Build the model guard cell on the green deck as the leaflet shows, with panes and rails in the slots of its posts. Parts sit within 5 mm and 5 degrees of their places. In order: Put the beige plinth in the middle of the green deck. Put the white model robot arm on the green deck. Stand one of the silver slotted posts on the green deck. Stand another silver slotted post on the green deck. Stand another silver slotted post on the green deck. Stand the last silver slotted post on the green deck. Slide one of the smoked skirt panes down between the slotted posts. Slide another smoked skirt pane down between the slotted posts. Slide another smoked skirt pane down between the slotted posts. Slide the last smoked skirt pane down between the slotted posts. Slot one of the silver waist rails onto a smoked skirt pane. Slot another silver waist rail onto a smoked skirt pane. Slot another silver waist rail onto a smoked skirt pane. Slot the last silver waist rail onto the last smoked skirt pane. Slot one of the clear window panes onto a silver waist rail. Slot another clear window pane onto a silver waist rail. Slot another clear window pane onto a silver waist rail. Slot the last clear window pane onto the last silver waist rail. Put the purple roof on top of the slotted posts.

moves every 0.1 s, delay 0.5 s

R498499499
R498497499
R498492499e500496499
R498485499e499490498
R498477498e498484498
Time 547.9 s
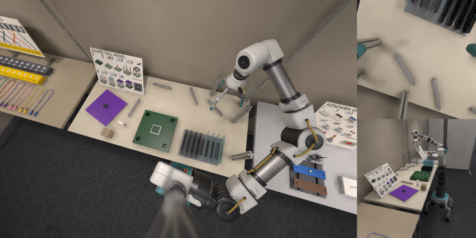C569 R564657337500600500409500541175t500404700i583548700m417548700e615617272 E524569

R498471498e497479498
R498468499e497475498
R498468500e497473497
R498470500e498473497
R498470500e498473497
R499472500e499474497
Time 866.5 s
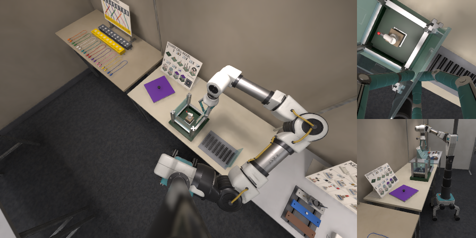C569 R544689332500600500576500435001t500491699i504504699m495504698e616613282 E524569

hold
hold
hold
R499508500
R500519500
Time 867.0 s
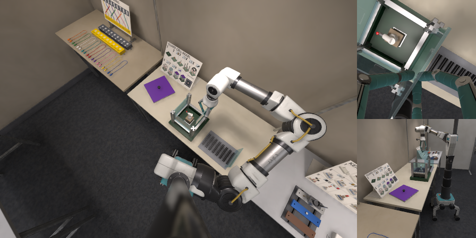C569 R544691332500600500576500435001t500491699i504504699m495504698e616614282 E524569

R500535500500500501500e506517503
R500546500e506522505
R499555499e505526507
R499557499e503528509
R498552499e503526508
R498543499500500500500e502523507
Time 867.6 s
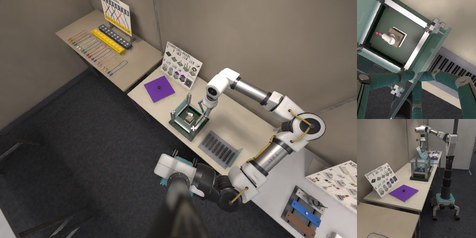C569 R544695332500600500576500435001t500491699i504504699m495504698e617617283 E524569

R498532499e501517505
R499523499
R499513499
hold
hold
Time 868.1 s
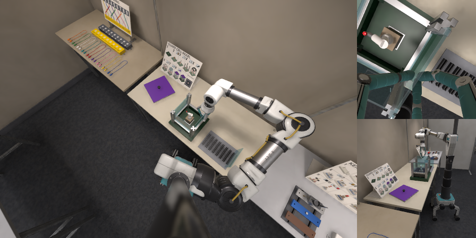C569 R544716332499600499576501435001t500491699i504504699m495504698e618626286 E524569

hold
Rt500506498i492495497m507495497
R498498500t500499500i500500501m500500501
R498495499i501500500m499500500
R498491499t500499500i501501500m499501500
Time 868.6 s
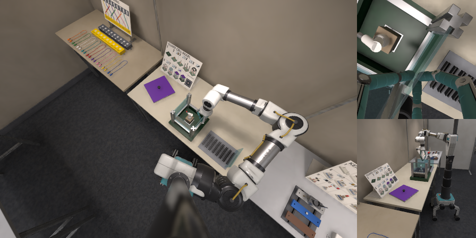C569 R544724332499600499576501435001t500491699i504504699m495504698e618629288 E524569

R498484499t500499500i502501499m498501499
R498478500t500498499i502501499m498501499
R499477500t500491500i511505499m492504500
R499480500i511505500m491504501
R498486499
R498492499m496502501
Rm498501501
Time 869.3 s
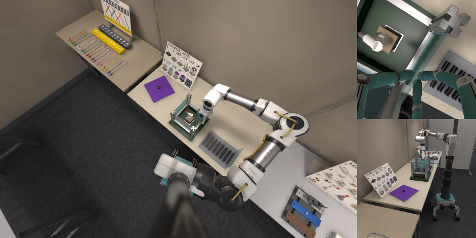C569 R544721332499600500576501435007t500488699i506506699m493506698e618627287 E524569

hold
Ri501499500
hold
R501495497t500494501i506503501m494503500
R505487493t500490501i508505501m491504500
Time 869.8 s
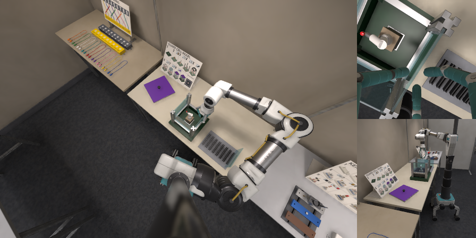C569 R544715332499600500576501435027t500480699i517511699m483510699e618625286 E524569

R514484484t500492500i507504500
R526488471m496502500
R538497460e536500452
R545508452
R548516449
R548522449
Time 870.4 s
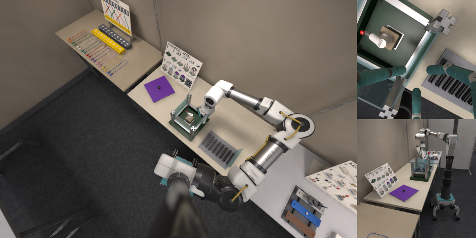C569 R547712330499600500576501435046t500470700i525514700m474514700e620624283 E524569

R547524449
R547526449e530522428
R547526449500501498500
R547526449
R547526449
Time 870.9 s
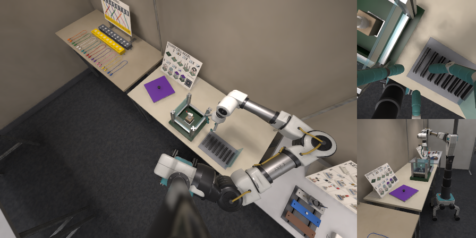C569 R563715314498600500576501435047t500470699i526515699m474515700e635627262 E524569

R547526449499500499500
R547526449
R547526448
R545525450
R543523453
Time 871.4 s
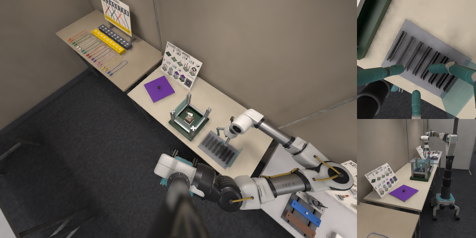C569 R582726294499600501576501435047t500470699i526515699m474515700e645637233 E524569

R536519460
R528515470
R518509480
R509505489
hold
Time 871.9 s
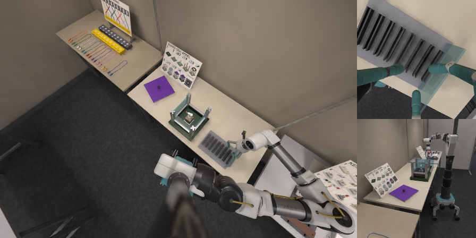C569 R603737273499600500576501435047t500470699i526515699m474515700e642650198 E524569

hold
hold
hold
R498507500t500504500i496498500m505498500
R499515500
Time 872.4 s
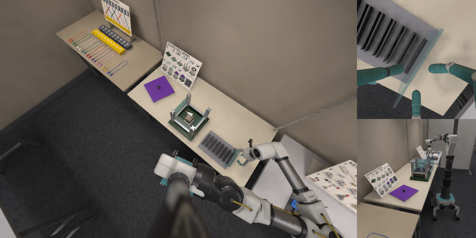C569 R609741267500600500576500435047t500470699i526515699m474515700e637655184 E524569

R499522499t500504500i496498500m505497500
R499525500t500504500i496498500m505497500
R499523499t500504500i496498500m505497500
R499519499t500504500i496498500m505497500
R498512500t500504500i496498500m505497500
Rt500504500i496498500m505497500
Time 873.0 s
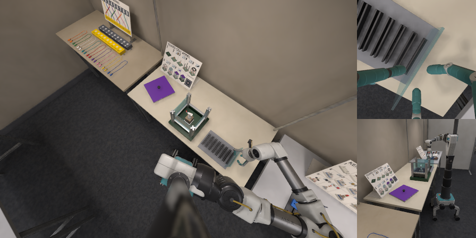C569 R609745267500600500576500435038t500474699i522513699m479513700e638654185 E524569

Rt500504500i496498500m505497500
Rt500504500i496498500m505497500
R499499499t500504500i496497500m505497500
Rt500504500i496497500m505497500
Rt500504500i496497500m505497500
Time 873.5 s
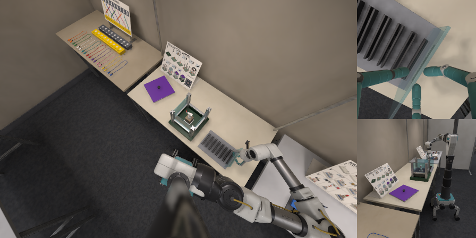C569 R609752267500600500576500435023t500481699i516509699m486508700e639654187 E524569

Rt500504500i496498500m505497500
Rt500504500i496498500m501499499
Rt500499500i496498500
Ri496497500m500499499
Ri496497500
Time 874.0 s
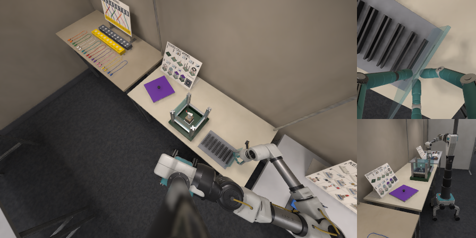C569 R609752267500600500576500435007t500488699i509505699m494504700e638654187 E524569

Rt500505499i496497498m505497498
Rt500511497i490494495m511494495
Rt500516495i484491492m517491492
Ri484490492m517490492
R498494500i484490492
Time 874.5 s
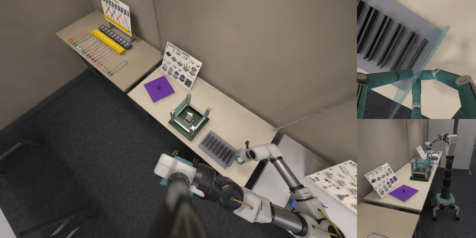C569 R609752267500600500576500435005t500486700i505503700m494503700e638654187 E524569

R498487500
R498479500
R498474500
R498466500500501500500
R497457502
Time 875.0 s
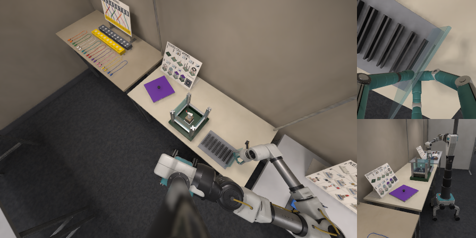C569 R609752267500600500576500435001t500490699i504503699m496503699e638654187 E524569

R493447508500504500500
R487440517500507500500
R480438527500512499500
R473441536500516499500
R468447543500519500500e516471561
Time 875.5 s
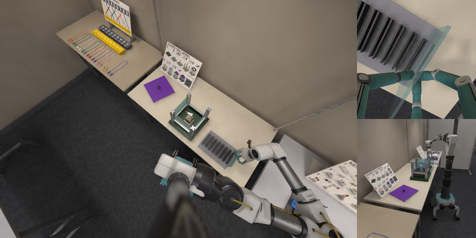C569 R609740267500600500575500434001t500490699i504503699m496503699e637654184 E524569

R464452548500521500500
R463457551500523500500
R461460553500524500500
R460462554500524500500
R460463554500524500500e491465571
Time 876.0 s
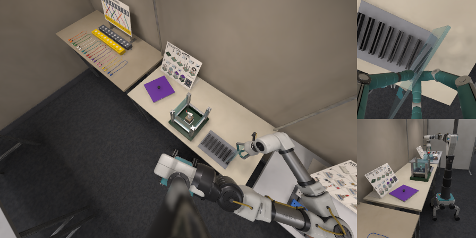C569 R602719277500600500564500423001t500490699i504503699m496503699e642648199 E524569

R460463554500525500500e486465567
R460464554501525500500e481466563
R460464554501525500500e477469560
R460464554501524500500e473470557
R460463554501524500500e470471554
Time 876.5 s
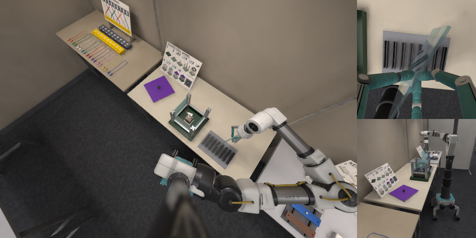C569 R588704298500600499537499407001t500490699i504503699m496503699e644632231 E524569

R459463554501524500500e467472551
R459463554501524500500e464474549
R460463554501525500500e461475546
R460464554501525500500e458477544
R460464554501525500500e455479543
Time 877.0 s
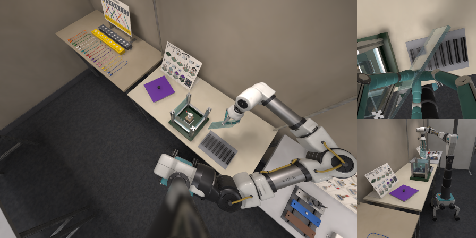C569 R573690319500600499503499400001t500490699i504503699m496503699e634619257 E524569

R460467554501524500500e452481542
R459471556501525500500e449485541
R459485555501525500500e449492541
R461503553501524500500e452502540
R467524544501520500500
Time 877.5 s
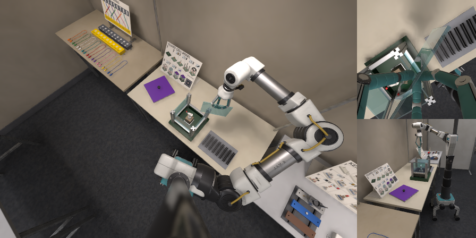C569 R558675341500600499469499405001t500490699i504503699m496503699e617608276 E524569

R477541530501514500500
R487545517501508500500
R494540506
R497527501
R498515499
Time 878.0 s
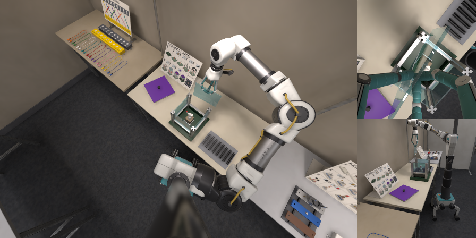C569 R543673364500600499438499421001t500490699i504503699m496503699e598605293 E524569

R498505499
hold
hold
hold
hold
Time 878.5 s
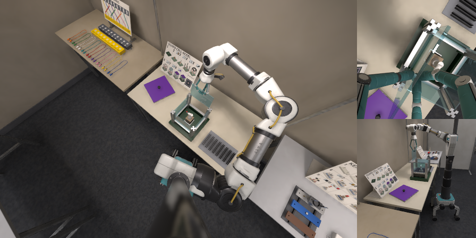C569 R541686367500600499435499424001t500490699i504503699m496503699e596612297 E524569

hold
hold
hold
R497501498501500499500
R497504498
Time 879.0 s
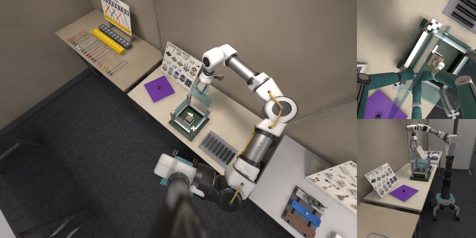C569 R541687367500600500435500424001t500490699i504503699m496503699e596612297 E524569

R497505498
R498504499
R498504499
R498505499
R498507499
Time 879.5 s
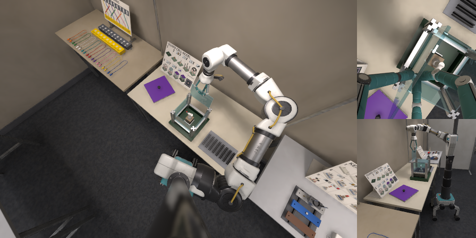C569 R540687367500600500435500424001t500490699i504503699m496503699e596612297 E524569

R498507499
hold
hold
hold
R499499499
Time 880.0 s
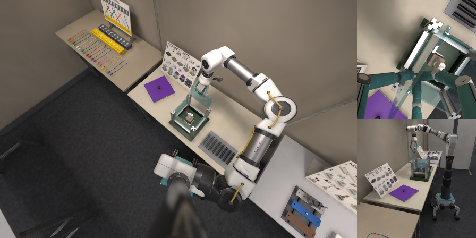C569 R540690366501600500435501424001t500490699i504503699m496503699e597613298 E524569

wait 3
R499508499
R499519499
R499535499
R499547499
R499556499
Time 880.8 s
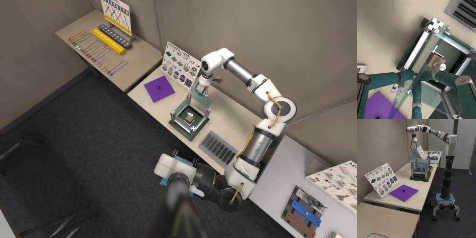C569 R540691366501600500435501424001t500490699i504503699m496503699e597613298 E524569

R498558500e502527509
R498552499
R498543499
R498532499
R499522499
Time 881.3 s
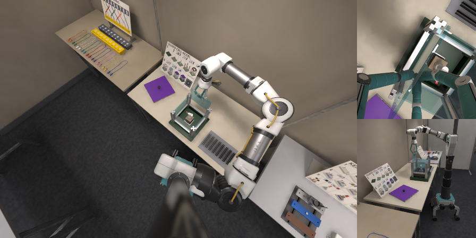C569 R540705366501600500435501424001t500490699i504503699m496503699e598620300 E524569

R499513499
hold
R498501499
hold
hold
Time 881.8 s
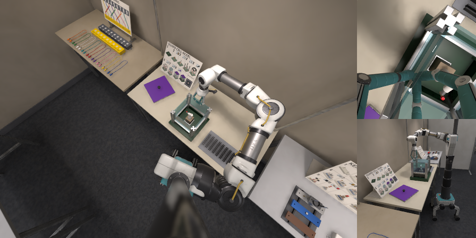C569 R540722366501600500435501424001t500490699i504503699m496503699e598628302 E524569

hold
Rt500507498i492495497m508495497
R499498500t500499500i500500501m500500501
R499494500i501500500m499500500
R499489500t500498500i501500500m499500500
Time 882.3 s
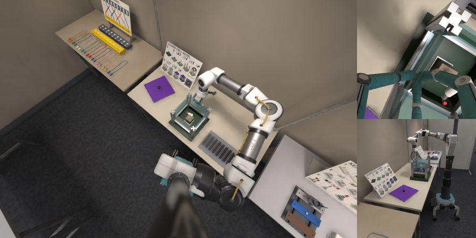C569 R540724367500600501435501424002t500489699i505504700m495504699e598629303 E524569

R498480499t500499500i502501499m498501499
R498471499t500498499i502501499m498501499
R498463499t500492500i510506500m490505500
R499460499t500491500i511506500m490506500
R499463500t500495500
R499471499m496502500
R498481499t500501500i501500500
hold
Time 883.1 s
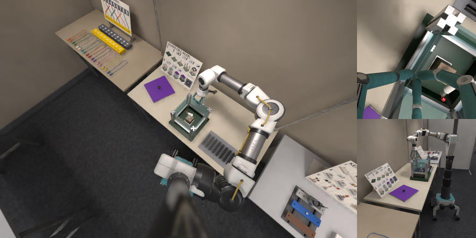C569 R540718366500600501435501424008t500486699i507505699m493505699e598625301 E524569

hold
hold
hold
B501502500
B505509502
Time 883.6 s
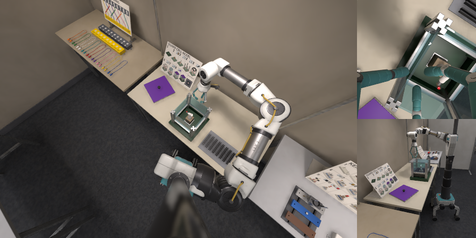C569 R541706367500600501435501424028t500480699i518510699m482510699e598620300 E524569

B510520504
B515532506
B519542508
B523550510
B526556511
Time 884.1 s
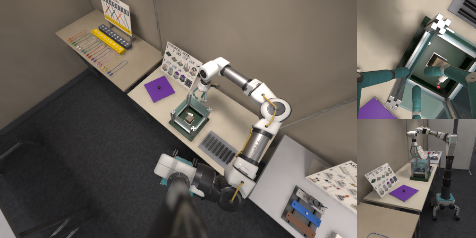C569 R540705367500600501435501424028t500480699i518510699m482510699e597620301 E524569

B527560512
B528561512
B528560512
B528558512
B526554511
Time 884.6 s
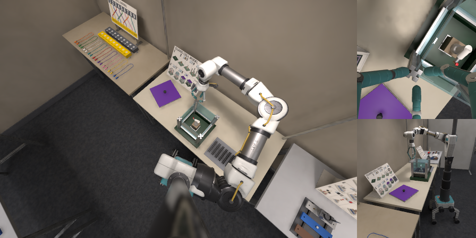C569 R537706368501600500435501424028t500480699i518510699m482510699e596620299 E524569

B523548510
B518540508
B514530507
B509520504
B504509502
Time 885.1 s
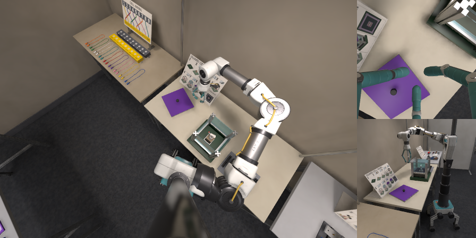C569 R540706366501600500435501424028t500480699i518510699m482510699e598620299 E524569

hold
hold
hold
hold
hold
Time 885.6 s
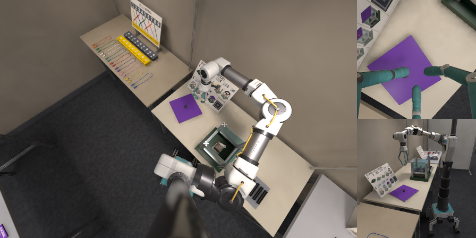C569 R543706365501600500435501424028t500480699i518510699m482510699e603620297 E524569

hold
hold
hold
hold
hold
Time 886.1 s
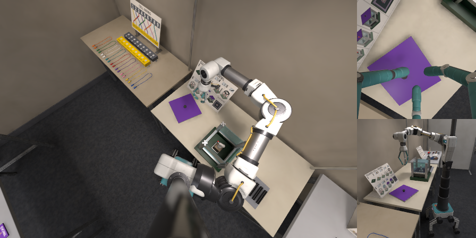C569 R541706366500600500435501424028t500480699i518510699m482510699e598620300 E524569

R494507503t500494500i505503500m495503500
R488516507500499500500t500488500i510506500m490506500
R481529512500498500500t500484500i514508500m486508500
R475538517t500487500i511506500m488506500
R470545520500497500500t500493500i507504500
R467550522500497500500
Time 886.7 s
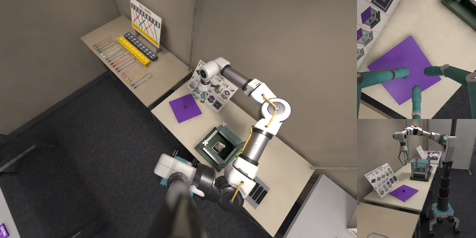C569 R540706367500600500435501424034t500476699i520512699m480512699e598620300 E524569

R466554523500497500500
R467556523501497500500
R469557522501497500500
R471558520501497500500
R474560518
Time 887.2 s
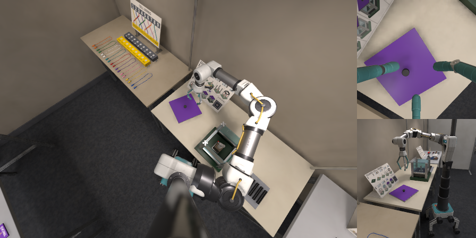C569 R530723374500600499437500422065t500461699i534519699m466519699e589630308 E524569

R477561515501498500500
R481558511
R486553508
R491543505501499500500
R495532502
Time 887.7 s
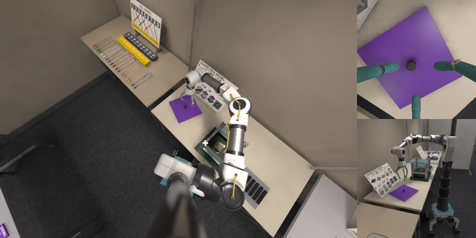C569 R519746383500600499440499420065t500461699i534520699m466519699e573647315 E524569

R497518500
hold
R499502499
hold
hold
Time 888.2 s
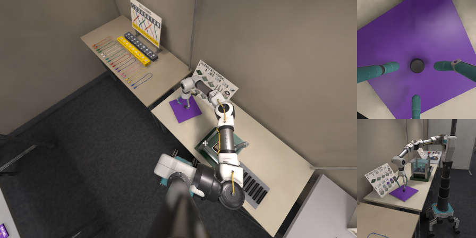C569 R515765386500600499441499419065t500461699i534520699m466519699e563662316 E524569

hold
R502505498t500505500i496498500m504498500
R505511497
R506518497i496498500
R504521497t500505500i496497500m504498500
R501520498i496497500m504498500
R499517498t500505500i496497500
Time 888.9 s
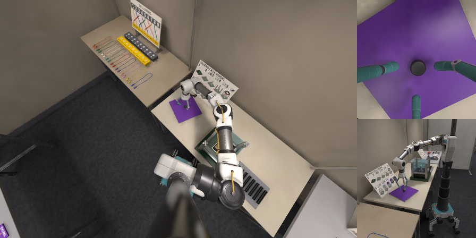C569 R515767386500600500442500419064t500462699i533519699m467519699e563663316 E524569

R499510499501501500500t500505500i496498500m504498500
R499505499i496498500m504498500
Rt500504500i496498500
Rt500504500i496498500m504498500
Rt500504500i496498500
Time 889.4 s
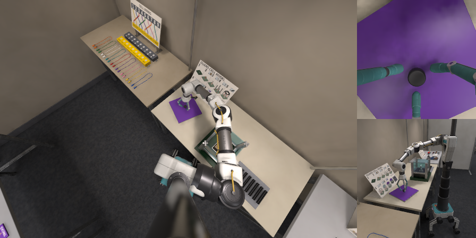C569 R517774385500600500441500419048t500470699i527515699m473515699e562668316 E524569

Rt500504500i496498500m503498500
Rt500504500i496498500m503498500
Rt500504500i496498500m503498500
Rt500504500i496498500m503498500
Rt500504500i496498500m503498500
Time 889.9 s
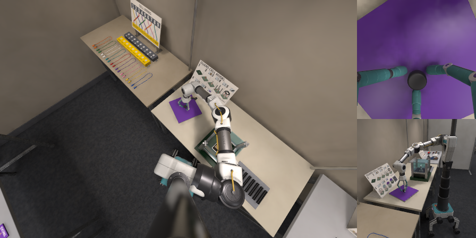C569 R517776385500600500441500419034t500478699i520512699m479512699e562669316 E524569

Rt500501500i500499500m503498500
Rt500499500m503498501
Ri501500500m503498501
Rm504498500
Rm505497500
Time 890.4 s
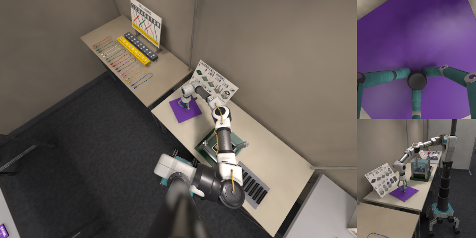C569 R517776385500600500441500419023t500483700i516509700m483509699e562669316 E524569

Rt500504499i494497498m507497498
R499494499t500511496i485492494m515492494
R499486499t500514495i481489493m518490492
R499472500t500516494i479488491m521488490
R499457500t500517494i478487490m523486489
R499443499t500520493i475486489m525484488
R500433499t500522492i472484487m528483486
R499426498t500524491i469482485m531481484
R500423499
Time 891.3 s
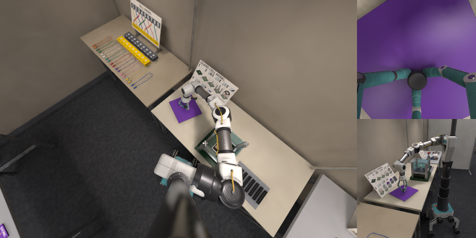C569 R517773385500600500441500419016t500485698i513508699m489507699e563667315 E524569

R501423495499499500500m530481484e510452497
R504424491e514453494
R510427483499498499500e522452489
R516431473500497500500
R523439463500496500500
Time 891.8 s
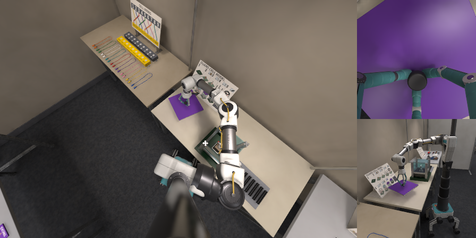C569 R517752385500600501441501419014t500486698i512507698m490506698e569651316 E524569

R529448455499495500500
R533458448499495500500
R536467443499494500500
R537474440499494500500
R538478438499494500500
